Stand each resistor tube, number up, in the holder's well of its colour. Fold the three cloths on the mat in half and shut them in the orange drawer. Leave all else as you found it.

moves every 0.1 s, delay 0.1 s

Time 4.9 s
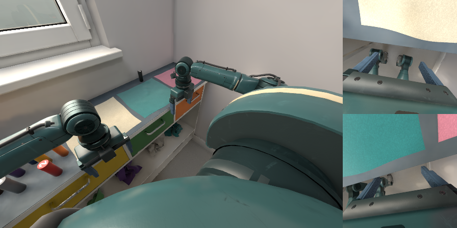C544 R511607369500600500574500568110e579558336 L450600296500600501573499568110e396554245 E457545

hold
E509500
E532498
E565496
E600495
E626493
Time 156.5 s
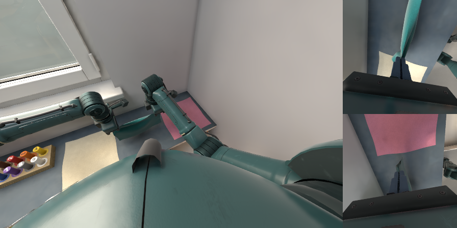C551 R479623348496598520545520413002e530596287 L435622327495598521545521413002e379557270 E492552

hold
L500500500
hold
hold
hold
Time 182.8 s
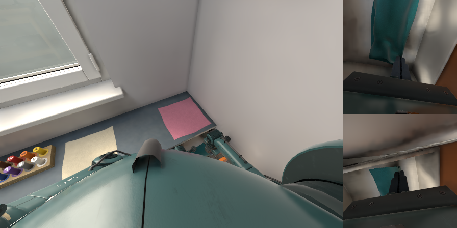C551 R562691320517598497546489412002e575609257 L518691300517599498545490411002e451597274 E492552

R504495492494500497500 L504495492495500497500
R503496494496500498500 L503496493496500498500
R502497496498500499500 L502497495497500499500
hold
hold
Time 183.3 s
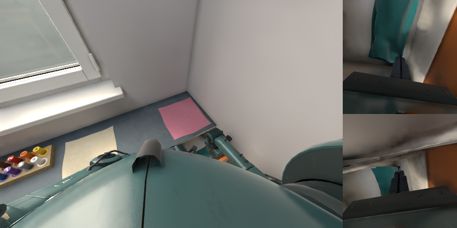C551 R564689317521597489545481413002e576609257 L520689297521597490545481413002e450598274 E492552

hold
hold
R500500500500500500540 L500500500500500500540
hold
hold
hold
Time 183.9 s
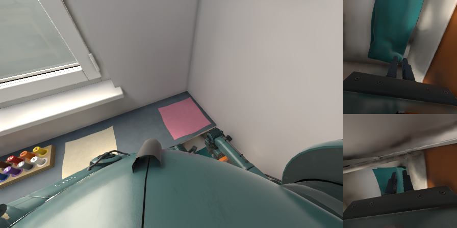C551 R564689317521597489545481413020e576609257 L520689296521597489545481413018e450598274 E492552

hold
hold
hold
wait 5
R500498500 L500498500501500500500
R499494501501500500500 L499494501502500501500
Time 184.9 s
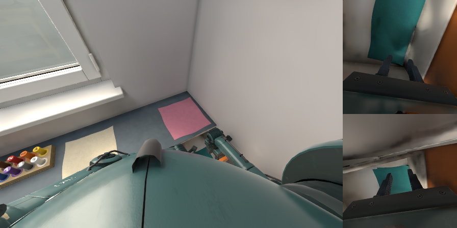C551 R564689317521597489545480413042e576609257 L520689296521597489545481413042e450598274 E492552

R498486504504500502500 L497487504504500502500e491495509
R497478507507500503500 L497478507506500503500
R496472509509500504500 L495472510509500505500
R495469511510500505500 L494469511510500505500
R494468512511500506500 L493469512511500506500
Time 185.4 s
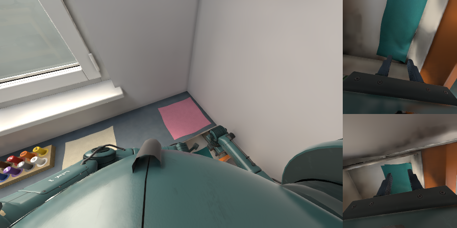C551 R562678320516599500546492412042e579608253 L518678300516599500546493411042e445595278 E492552

R493469513511500506500 L493469513512500506500
R493469513512500506497 L493469514512500506497
R493469513511500506500 L493468513511500506500
R494469512510500505493e508497495 L494468512510500506491
R494469512509500504500 L495469511508500505500
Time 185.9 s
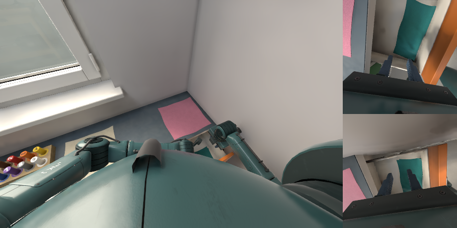C551 R558662327505598520545515412035e583607247 L515661306505598521545516412034e440590284 E492552

R496474509507500503500 L496475509506500504500e499488511
R497482505504500502500 L497483506504500502500
R498491503502500502500 L498491503502500501500
L499496501501500501500
R500499501500500500497 L500499501501500501497
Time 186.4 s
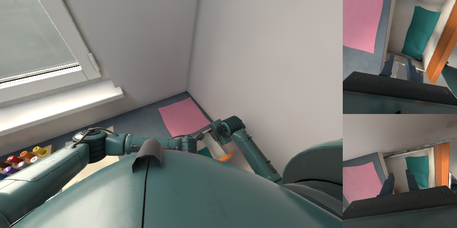C551 R557652330501596529544525414032e585606246 L513651310501596529544525414032e439585289 E492552

R500500500500500500497 L500500500500500500500
hold
hold
hold
R500496502 L499496502
R499489506501500500505 L498490506501500500505
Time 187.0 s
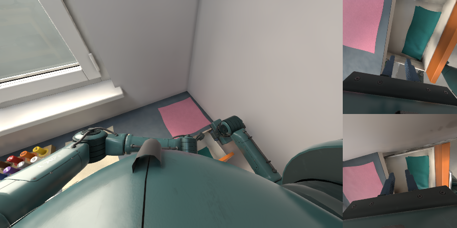C551 R557652330501596529544525414029e585606246 L513651310501596529544526414029e439585289 E492552

R497479512 L497480512502500501500
R495473517502500500505 L495473517502500501505
R492472523501500500500 L493471523501500500500
R490476528499500499500 L490476528499500499500
R489483532497500498500 L488483532497500498500
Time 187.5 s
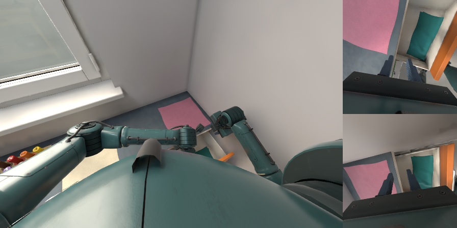C551 R555641338501595531544527415037e584606254 L511641317500595531544528415036e437580292 E492552

R488489535496500497500 L487490535496500497500e488486508
R487492536495500497500 L488493536495501496500
R486494536495501497500 L487494537495500497500
R486495536496501497500 L486495536495500497500
R486498536496500497500 L486497535495500497500
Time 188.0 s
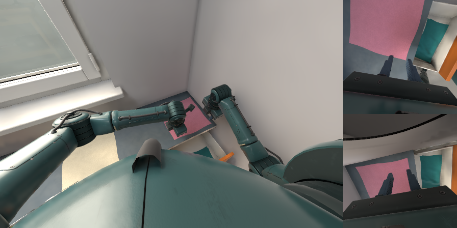C551 R548635356506597523545518413037e574603277 L504634335505597524545519413036e431573296 E492552

R485502534494500497500 L485502535495500496500
R485507532493500497500 L486508534494500496500
R484512530493500496500 L485512532493500496500
R485514527494500497500 L486513528493500496500
R488511520496500498500 L489511521495500497500
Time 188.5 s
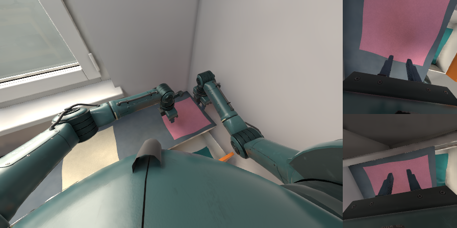C551 R541637373512599512545505411037e561593297 L496637353511598513546507411036e434571298 E492552

R493507512497500499500 L494507513
R497504505499499499500 L498503506
R499501502 L499501502500500500500
hold
hold
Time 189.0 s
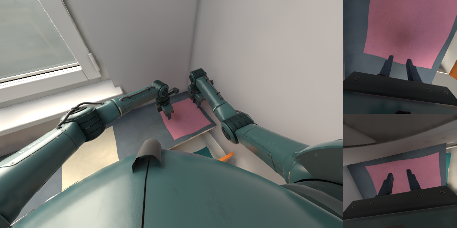C551 R537641379515599508546500411037e554586304 L493640359514599508546501411036e438571298 E492552

R501503500 L500502500
R500506500 L500506500
R500512500 L500512500
R500517500 L500516500
R500519500499500500500 L499518500
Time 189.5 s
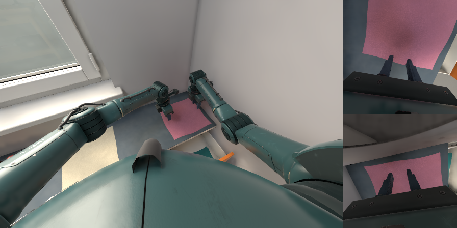C551 R537643379515599508546500411037e553586304 L493642359514599508546501411036e439571298 E492552

R500518500 L499518500499500500500
R500513501 L499514501
R500508500 L500508500500500499500
R500503500 L500503500
hold
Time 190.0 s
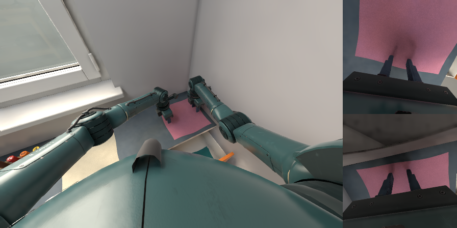C551 R537651379515599507546499411037e551585305 L493650359515599507545500411036e443574296 E492552

hold
R500501500
R500503500 L500503501
R500505501 L500505501
R501506501 L501506500
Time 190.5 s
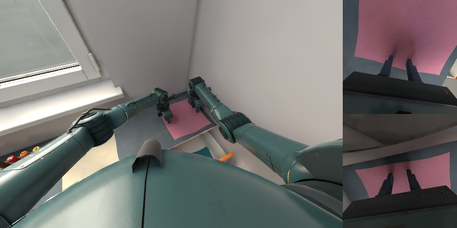C551 R537652379515599507546499411037e551585305 L493651359515599508546500411036e444574296 E492552

R501506501 L501505500
R501505500 L501505500
R501506500
hold
R501505500 L501504500
hold
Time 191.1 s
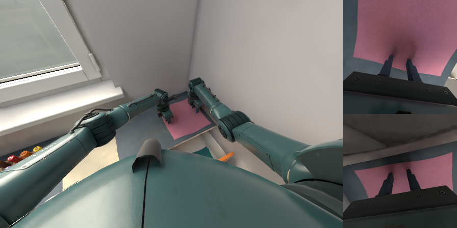C551 R538653380515599507546500411036e551584306 L493652360515599508546500411036e445574297 E492552

hold
R501504500 L501503500
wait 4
R501504500500501499493 L501504500500500500493
hold
hold
R502505498499500500500 L500503500
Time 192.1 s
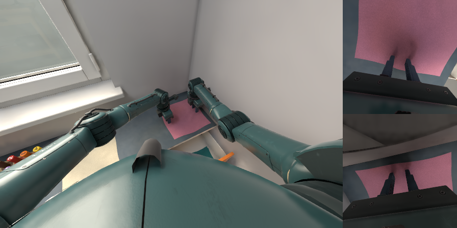C551 R537653380515599508546500411030e551584305 L493652360514599508546501411029e445574296 E492552

R502505499499500500496 L500503500499500500496
hold
hold
L500504499
R502505498499500500494 L500504499500500499495
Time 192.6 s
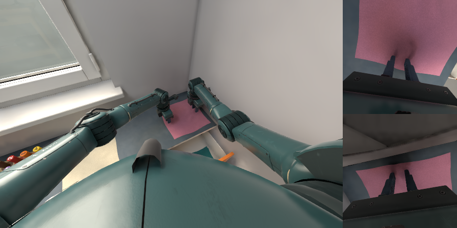C551 R537653380515599508546500411026e551584306 L493652360514599507546500411026e446574297 E492552

hold
hold
hold
R502505498499500499496 L500504499499500500495
hold
